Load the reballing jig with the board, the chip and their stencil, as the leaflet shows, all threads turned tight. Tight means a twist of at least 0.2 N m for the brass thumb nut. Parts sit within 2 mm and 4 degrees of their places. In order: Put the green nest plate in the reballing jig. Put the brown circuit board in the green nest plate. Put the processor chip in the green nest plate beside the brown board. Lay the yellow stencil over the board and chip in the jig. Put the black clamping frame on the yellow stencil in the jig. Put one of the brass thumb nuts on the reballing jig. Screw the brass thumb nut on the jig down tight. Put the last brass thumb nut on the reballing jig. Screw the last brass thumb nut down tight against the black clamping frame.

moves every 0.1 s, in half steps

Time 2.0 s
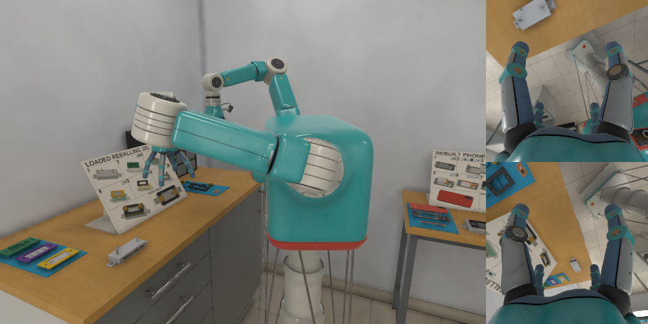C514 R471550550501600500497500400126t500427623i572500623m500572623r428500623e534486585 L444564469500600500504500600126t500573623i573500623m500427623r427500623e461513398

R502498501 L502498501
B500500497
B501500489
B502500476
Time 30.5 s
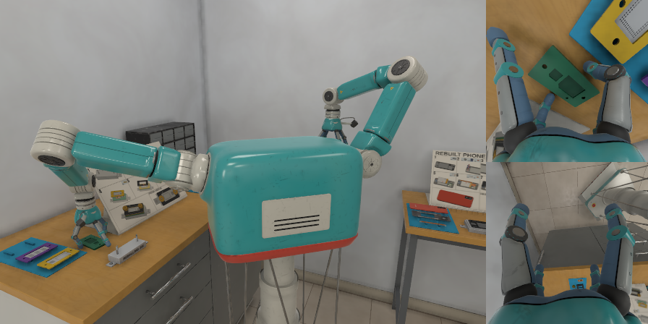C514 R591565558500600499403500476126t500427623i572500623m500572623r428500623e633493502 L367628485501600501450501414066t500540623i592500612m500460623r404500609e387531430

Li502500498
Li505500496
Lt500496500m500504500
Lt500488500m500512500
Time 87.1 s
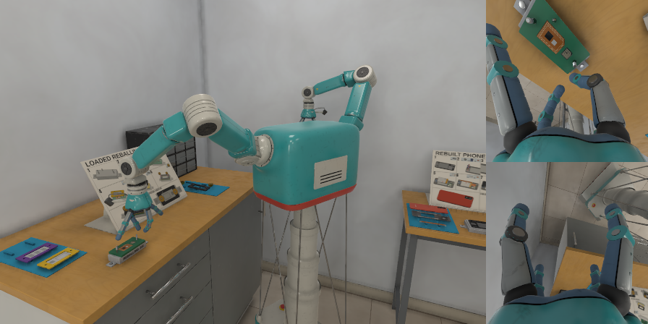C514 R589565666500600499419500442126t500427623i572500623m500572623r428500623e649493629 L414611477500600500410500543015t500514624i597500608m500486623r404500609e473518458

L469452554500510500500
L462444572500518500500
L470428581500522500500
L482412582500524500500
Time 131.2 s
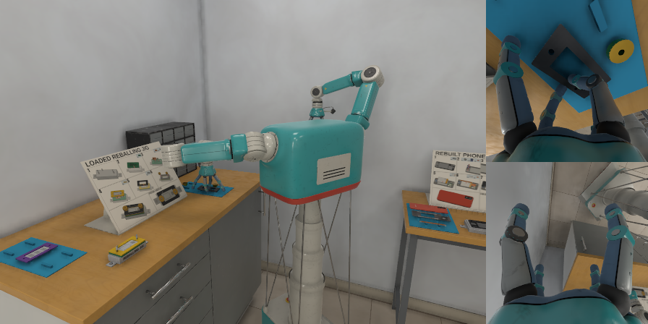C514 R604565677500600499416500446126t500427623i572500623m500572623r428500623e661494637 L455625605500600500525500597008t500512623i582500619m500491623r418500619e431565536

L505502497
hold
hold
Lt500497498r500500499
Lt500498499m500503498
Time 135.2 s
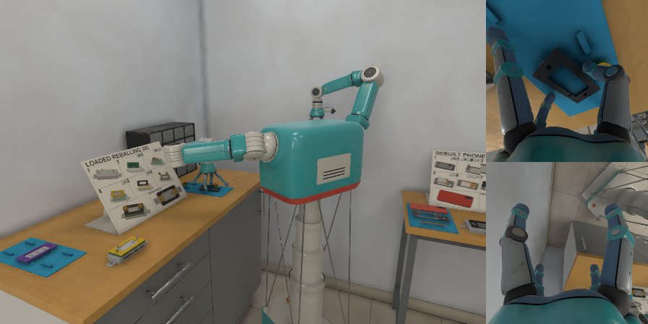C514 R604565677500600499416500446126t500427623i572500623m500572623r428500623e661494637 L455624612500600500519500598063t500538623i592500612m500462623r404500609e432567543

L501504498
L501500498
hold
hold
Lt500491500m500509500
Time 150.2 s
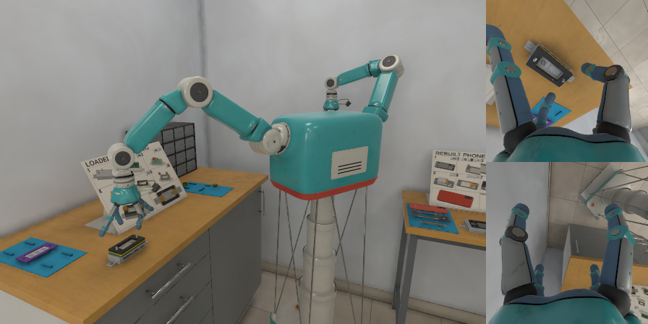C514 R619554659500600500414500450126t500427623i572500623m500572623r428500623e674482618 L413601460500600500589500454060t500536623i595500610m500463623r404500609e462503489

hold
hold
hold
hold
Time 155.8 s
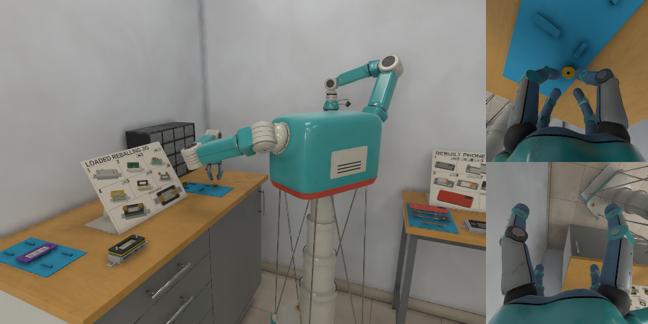C514 R618554660500600499414500450126t500427623i572500623m500572623r428500623e674482618 L462616623500600500418500557034t500524623i523500623m500477623r477500623e450570552

hold
hold
hold
L499504498500508500500
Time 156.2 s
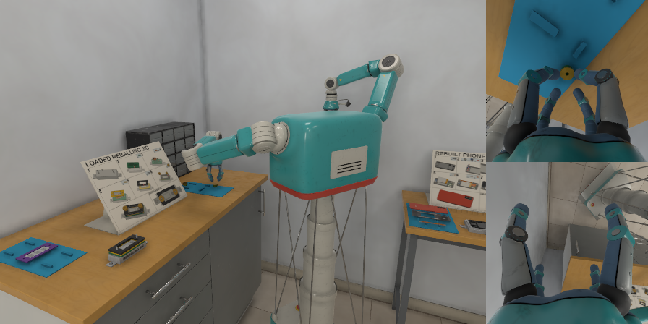C514 R618554660500600499414500450126t500427623i572500623m500572623r428500623e674482618 L463617623500600500418500557034t500524623i523500623m500477623r477500623e450570552

L501514498500516500500
L500522500501518498500
L500524500501516498500
L501524498500510500500
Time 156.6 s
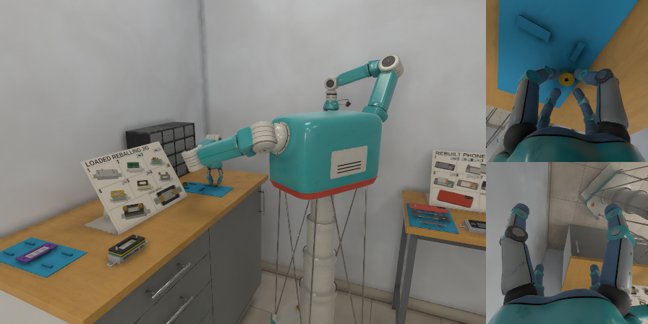C514 R618554660500600499414500450126t500427623i572500623m500572623r428500623e674482618 L462622623501600500425500566034t500524623i523500623m500477623r477500623e450572551

L501520498
L501514498
L502508501
hold
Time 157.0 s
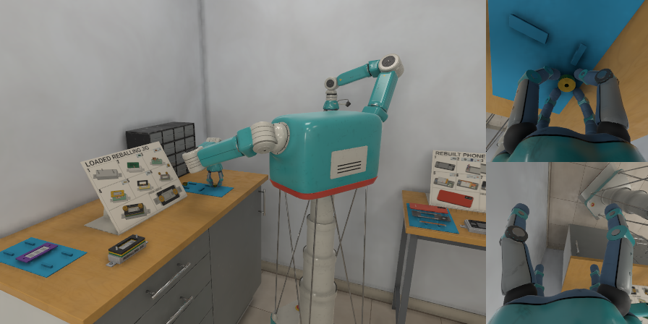C514 R618554660500600499414500450126t500427623i572500623m500572623r428500623e674482618 L463625623500600500426500567034t500524623i523500623m500477623r477500623e451573551

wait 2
Lt500493500i492500500m500508500r509500500
Lt500489500i489500500m500512500r512500500
Li492500500m500509500r509500500
Lt500499498i495500497m500504497r504500497
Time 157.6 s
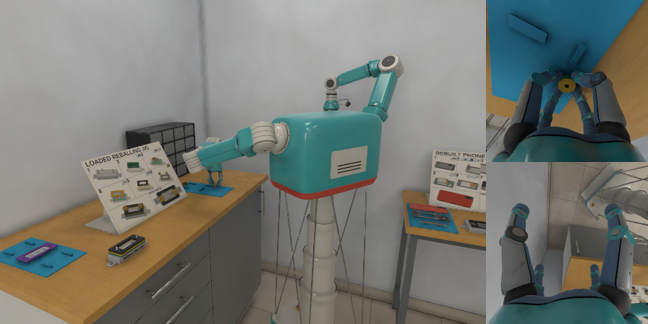C514 R618554660500600499414500450126t500427623i572500623m500572623r428500623e674482618 L463625623500600500426500567022t500517624i518500624m500482625r483500625e451573551

Lt500496496i490500493m500509493r509500493
Lt500492494i486500491m500513491r513500491
L501498498i487500493m500512494r513500493
hold
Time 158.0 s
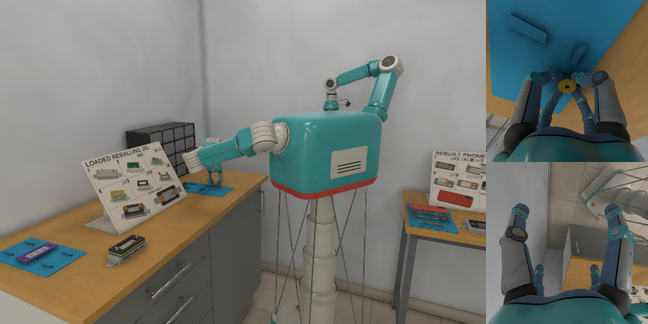C514 R618554660500600499414500450126t500427623i572500623m500572623r428500623e674482618 L463626623500600500426500567020t500518622i517500622m500484622r484500622e451574551

L501494498i487500494
L500488500i486500493m500512494
L500480500m500513493r513500493
L501472498t500492496r514500493
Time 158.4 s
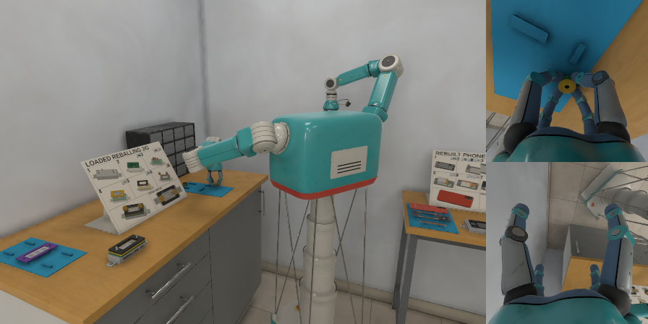C514 R618554660500600499414500450126t500427623i572500623m500572623r428500623e674482618 L462624623500600500426500567020t500517622i517500622m500484622r484500622e451573551

L501468498i485500492
L500464500
L500472500t500491495m500514493
L501486498i484501492r515501492
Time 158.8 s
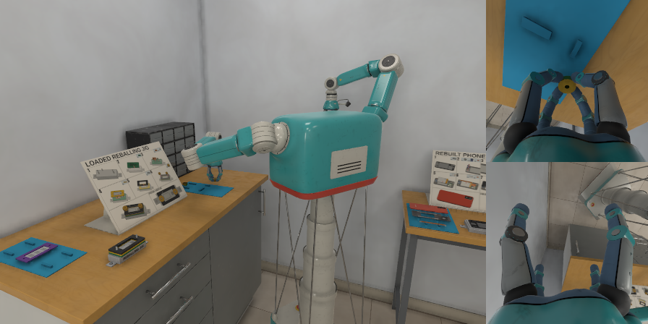C514 R618554660500600499414500450126t500427623i572500623m500572623r428500623e674482618 L462618623500600500426500567020t500517621i517500622m500484622r484500622e450570552

Lt500490495
hold
hold
L497480489
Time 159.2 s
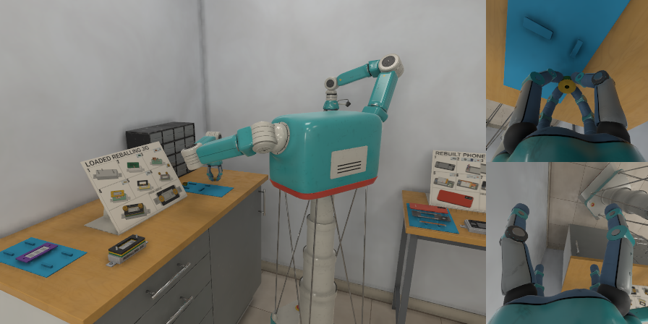C514 R618554660500600499414500450126t500427623i572500623m500572623r428500623e674482618 L462617623500600500426500567020t500517621i517500622m500484622r484500622e450570552

L493462475
L482456447500496500500
L472460419500494500500
L462470397500490500500
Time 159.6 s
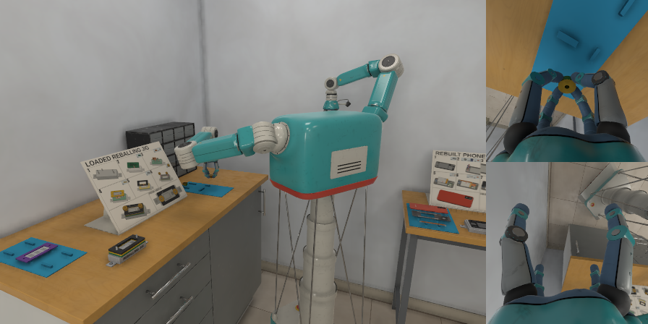C514 R618554660500600499414500450126t500427623i572500623m500572623r428500623e674482618 L459610613500600500424500565020t500517621i517500622m500484622r484500622e445566542

L459478386500486500500
L458486381500482500500
L458490381500480500500i484501491r515501492
L458492381498480499500
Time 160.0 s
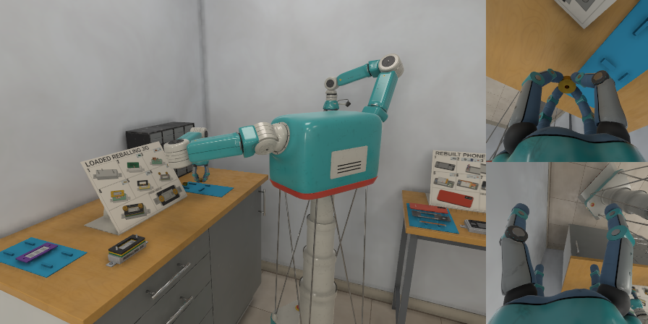C514 R618554660500600499414500450126t500427623i572500623m500572623r428500623e674482618 L448607585500600501416499554020t500517621i517500622m500484622r484500622e441558515

L458494383498482499500
L458494383500482500500
L456494381500482500500i484501492r515501492
L460494384500482500500i484501492r515501492
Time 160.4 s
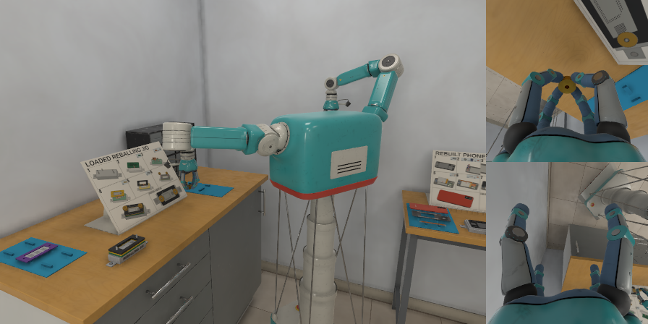C514 R618554660500600499414500450126t500427623i572500623m500572623r428500623e674482618 L439607560500600500409500542020t500517621i517500622m500484622r484500622e447538492

L461496386498482499500i484501492r515501492
L458494387498482499500i484501491r515501492
L453492384500482500500i484501491r515501492
L452490381501480502500i484501492r515501492
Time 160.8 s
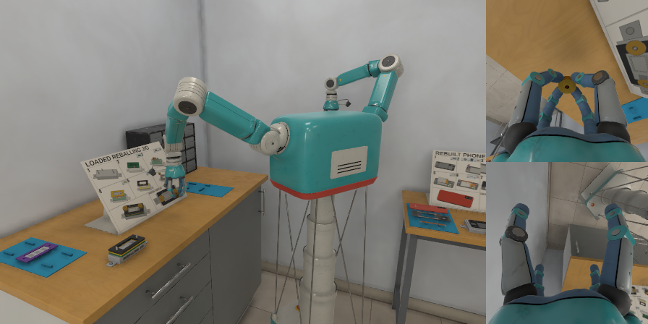C514 R618554660500600499414500450126t500427623i572500623m500572623r428500623e674482618 L430606535501600500404501529020t500517621i517500622m500484622r484500622e459507490

L456492382501480502500i484501492r515501492
L458494381500480500500i484502492r515502492
L456494381500482500500i484502492r515502492
L456496381500482500500i484502491r515502492
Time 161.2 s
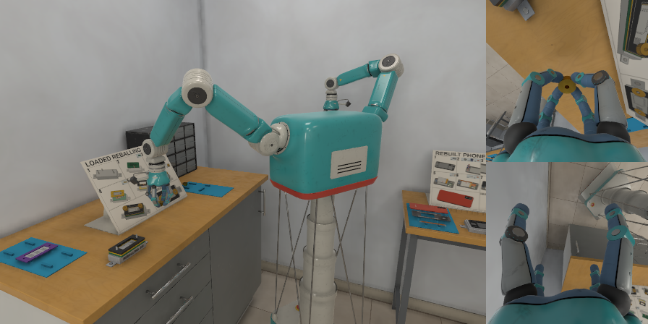C514 R618554660500600499414500450126t500427623i572500623m500572623r428500623e674482618 L420606510500600501401500515020t500517621i517500622m500484622r484500622e466500487

L458496381498482499500i484502491r515502492
L458498381498482499500i484502491r515502492
L458498381500482500500i484502492r515502492
L458502383500482500500i484502492r515502492
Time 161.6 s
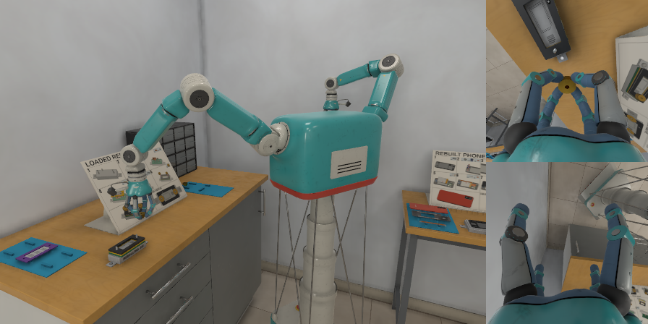C514 R618554660500600499414500450126t500427623i572500623m500572623r428500623e674482618 L412606488500600500400500503020t500517621i517500622m500484622r484500622e466503483

L460506384500484500500i484502492r515502492
L464514397500490500500i484502492r515502492
L469520414498494501500i484502491r515502492
L479524444i484502491r515502492
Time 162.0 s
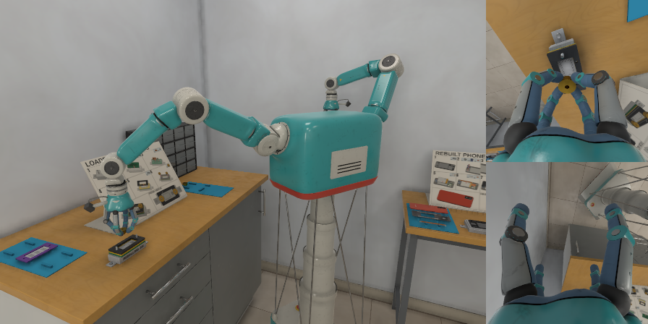C514 R618554660500600499414500450126t500427623i572500623m500572623r428500623e674482618 L403610464500600500400500494020t500517621i517500622m500484622r484500622e461513481

L489524467i484502491r515502492
L496516486500500500500i484502492r515502492
Li484502492r515502492
Li484502492r515502492
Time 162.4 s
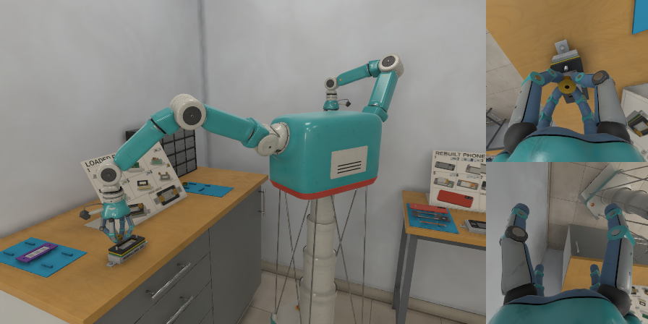C514 R618554660500600499414500450126t500427623i572500623m500572623r428500623e674482618 L402613461500600500400500494020t500517621i517500622m500484622r484500622e458517481

Li484502491r515502492
L500498500i484502491r515502492
L495500494i484502491r515502492
L493502488i484502492r515502492
L492504485i484502492r515502492
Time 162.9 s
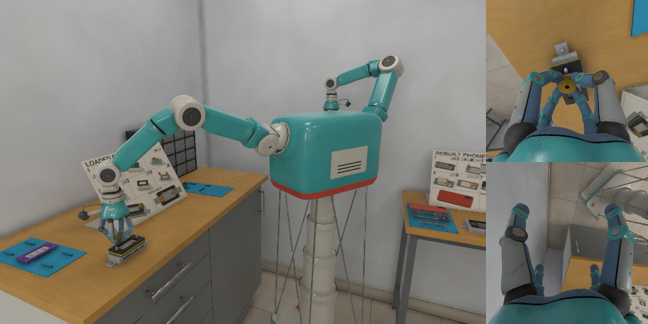C514 R618554660500600499414500450126t500427623i572500623m500572623r428500623e674482618 L402613461500600500400500494020t500517621i517500622m500484622r484500622e458518481

L491506487i484502492r515502492
L496506493i484502491r515503492
L499504496i484503491r515503492
Li484503491r515503492
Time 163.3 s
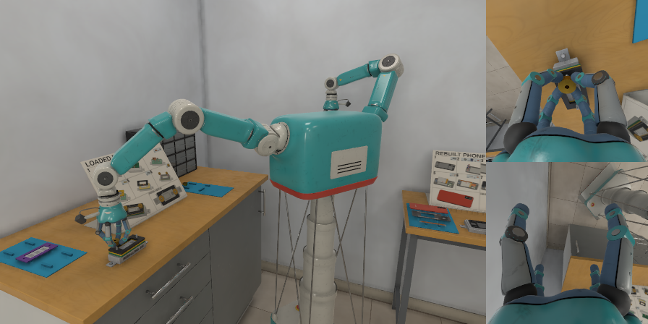C514 R618554660500600499414500450126t500427623i572500623m500572623r428500623e674482618 L400615458500600500400500494020t500517621i517500622m500484622r484500622e456521481

Li484503492r515503492
Li484503492r515503492
Li484503492r515503492
Lm500516492r516500492
L500500500
L500502500
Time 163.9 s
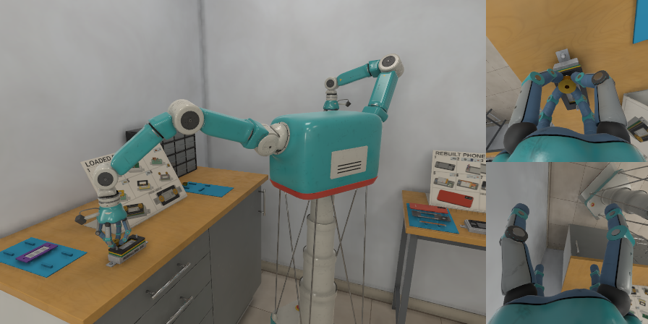C514 R618554660500600499414500450126t500427623i572500623m500572623r428500623e674482618 L400615458500600500400500494020t500517621i517500622m500484622r484500622e456521481

L500502500
L501502498
L501502498
L500502500
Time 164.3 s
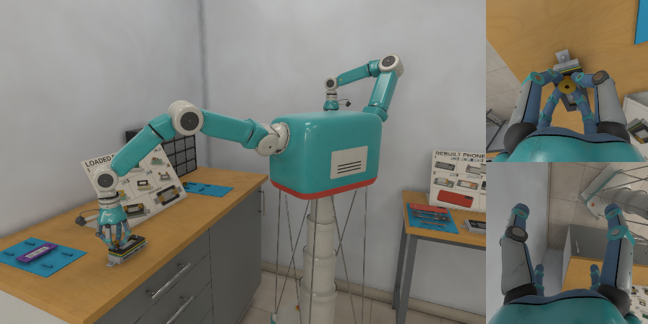C514 R618554660500600499414500450126t500427623i572500623m500572623r428500623e674482618 L400616458500600500400500494020t500517621i517500622m500484622r484500622e456522481

L500502500500508500500
L502502501500518500500
L502502501500530500500
L501500498500540500500
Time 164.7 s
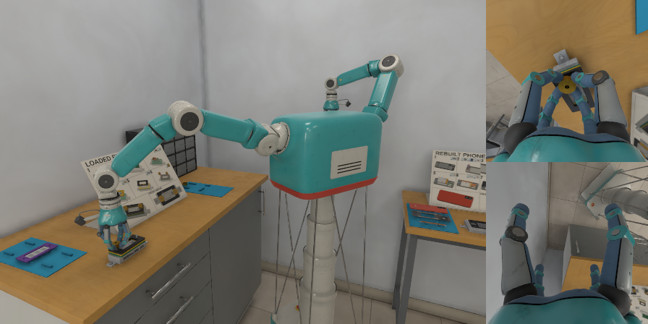C514 R618554660500600499414500450126t500427623i572500623m500572623r428500623e674482618 L400617459500600500400500506020t500517621i517500622m500484622r484500622e456522481

L501500498500554500500
L501500498500562500500
L501502498500572500500
L501502498500576500500
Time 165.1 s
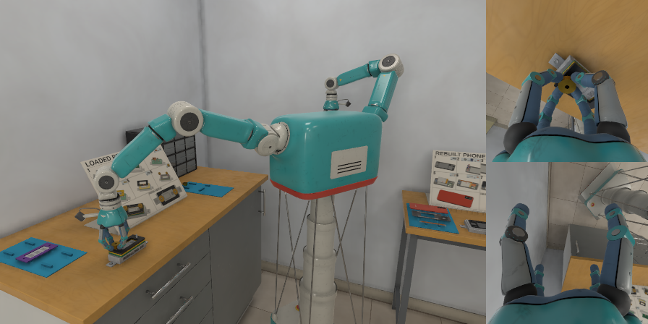C514 R618554660500600499414500450126t500427623i572500623m500572623r428500623e674482618 L401618458500600500417500556020t500517621i517500622m500484622r484500622e456522481

L501502498500574500500
L501502498500568500500
L499500498500544500500
hold
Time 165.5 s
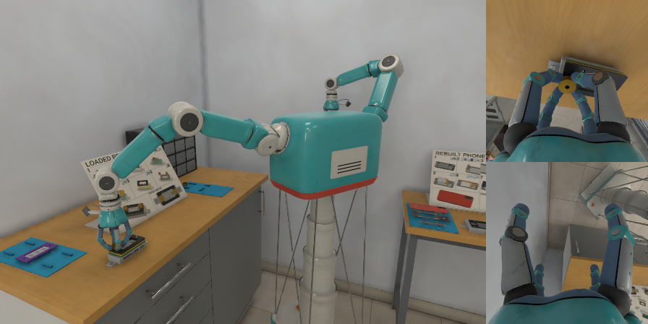C514 R618554660500600499414500450126t500427623i572500623m500572623r428500623e674482618 L401618458500600500445500583020t500517621i517500622m500484622r483500622e456523481

hold
L501498498500500500500t500492496i487500493m500513493r513500493
Lt500497499i495500498m500505498r505500498
Lt500501500i501500500m500499500r499500500
Lt500502500i502500500m500498500r498500500
Lt500502500i502500500m500498500r498500500
hold
Lm500499500
hold
L500496500
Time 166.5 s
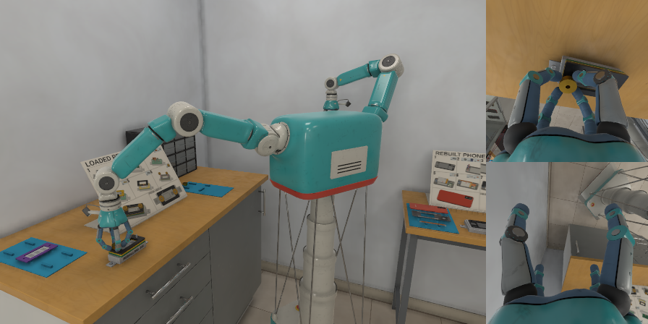C514 R618554660500600499414500450126t500427623i572500623m500572623r428500623e674482618 L401618458500600500445500583026t500521622i520500622m500481622r480500622e456523481

L500488500500494500500
L500478500500488500500t500500501i499500501m500500501r501500501
L502474499500470500500t500498501i498500501m500502501r503500501
L505478497500452500500i497500501r504500500
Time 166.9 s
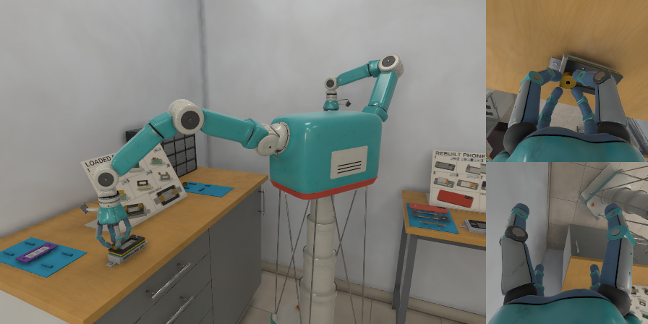C514 R618554660500600499414500450126t500427623i572500623m500572623r428500623e674482618 L401615458500600500436500577026t500520623i519500623m500481623r481500623e457521481

L510484495502436501500t500496500i496500500m500504500r505500500
L516490494502424501500t500496500i495500500m500504500r505500500
L524496497500416500500t500496500i495500500m500504500r505500500
L529500502500416500500t500496500i495500500m500504500r505500500
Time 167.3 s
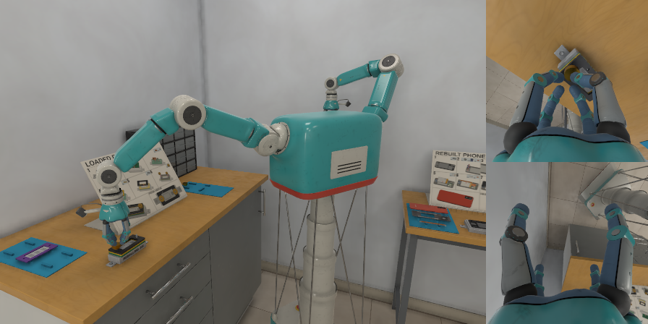C514 R618554660500600499414500450126t500427623i572500623m500572623r428500623e674482618 L404613457500600501406500533017t500516623i514500623m500485623r486500623e458517481

L527504506500430500500t500496500i495500500m500504500r505500500
L521508508500450500500t500496500i496500500m500505500
L510512507500472500500t500496500i497500500
L501512502t500496498i492500496m500507496r509500496
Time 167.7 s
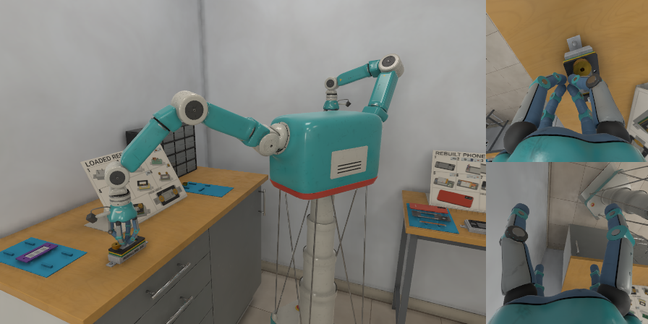C514 R618554660500600499414500450126t500427623i572500623m500572623r428500623e674482618 L408615459500600500400500495007t500511623i510500623m500490623r491500623e460514481

L498512499500498500500t500485490i476500483m500523484r524500483
L495508496t500497499i495500498m500505498r505500498
L486504485t500500501m500503500r502500499
L478500470i498500499
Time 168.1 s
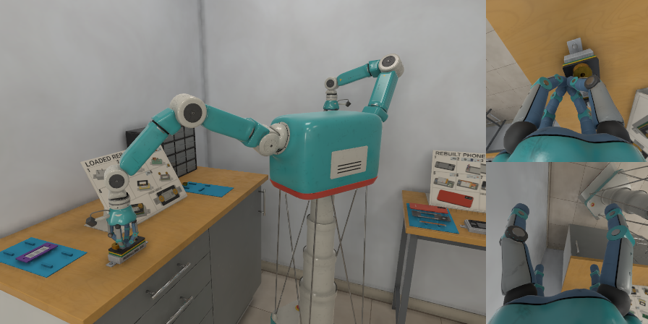C514 R618554660500600499414500450126t500427623i572500623m500572623r428500623e674482618 L407617458500600500400500494002t500507621i507500622m500492622r493500622e458517481

L469500466t500494497i488500493m500513493r512500493
L460502472t500502502i502500501m500499501r498500501
L457500491r496500501
L456502514r495500502
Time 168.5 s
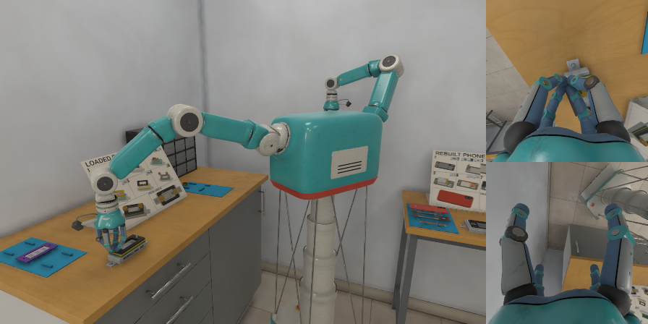C514 R618554660500600499414500450126t500427623i572500623m500572623r428500623e674482618 L400617452500600500400500494006t500509623i508500623m500490624r495500622e455525481

L462502530m500500499r494500502
L472504538t500499499m500501499
L491502543
L512502550r500500501
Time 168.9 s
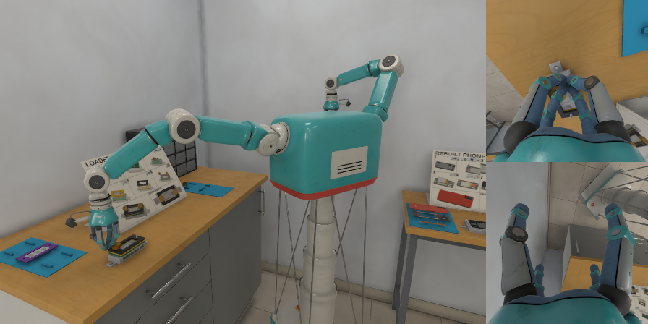C514 R618554660500600499414500450126t500427623i572500623m500572623r428500623e674482618 L394617458499600500400499494000t500509623i510500624m500496620r489500624e453527482

L529502542r502500499
L537502530m500493504r503500499
L545502509i497500499
L556502487m500499500
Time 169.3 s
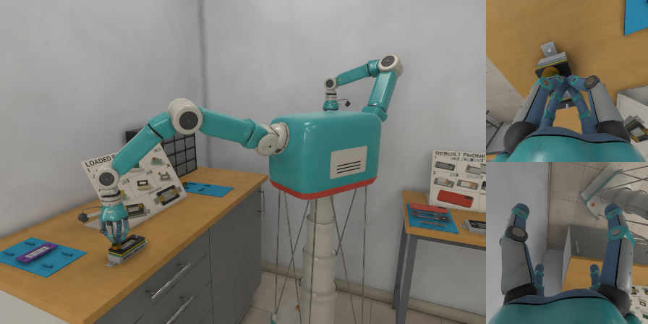C514 R618554660500600499414500450126t500427623i572500623m500572623r428500623e674482618 L400617465499600500400499494006t500509623i505500621m500490624r491500623e457520482

L547502468i504500502
L531504459t500499500i506500502m500502499
L508502452i502500501
L488500448
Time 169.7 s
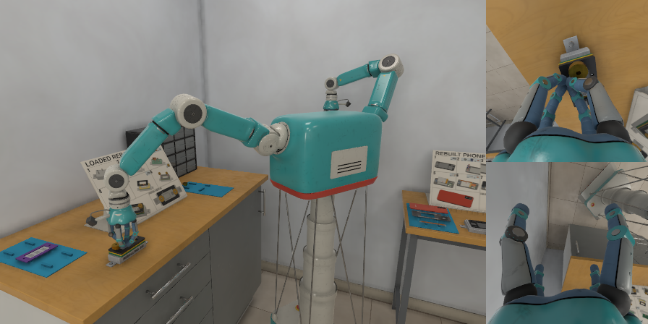C514 R618554661500600499414500450126t500427623i572500623m500572623r428500623e674482618 L407617458500600500400500494001t500505621i509500623m500491623r491500623e458517481

L471502458t500504503
L462502472t500504503
L457498491t500501500
L454500514r498500501
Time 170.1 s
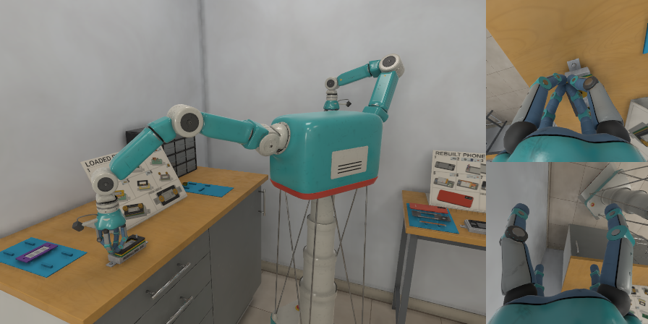C514 R618554660500600499414500450126t500427623i572500623m500572623r428500623e674482618 L401617452500600500400500494006t500510624i509500624m500491623r494500622e455525481

L460502530r496500502
L470504539r495500503
L491502543
L512502550r499500500
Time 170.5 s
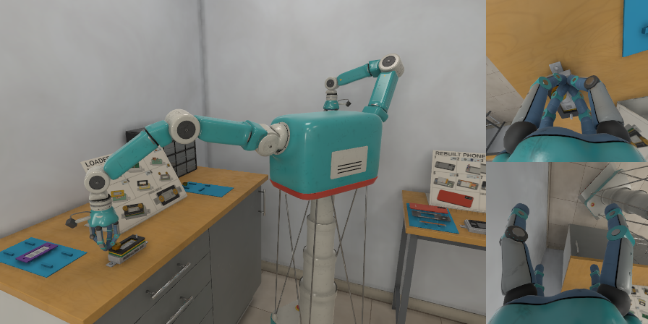C514 R618554660500600499414500450126t500427623i572500623m500572623r428500623e674482618 L394617458499600500400499494000t500509623i510500624m500496620r490500624e453528482

L529502542i499500499m500494503r502500499
L535502531m500492505r502500499
L531502515m500495503
Lm500499500
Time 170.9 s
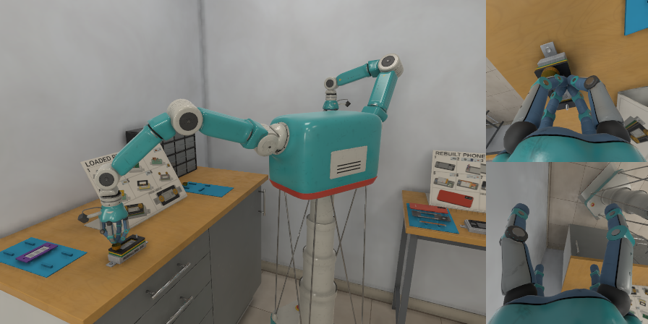C514 R618554660500600499414500450126t500427623i572500623m500572623r428500623e674482618 L399617465499600500400499494006t500509623i506500622m500490624r491500624e456521482

Lm500501499
L503502497i503500502
L506502495i504500502
L518502489i505500503
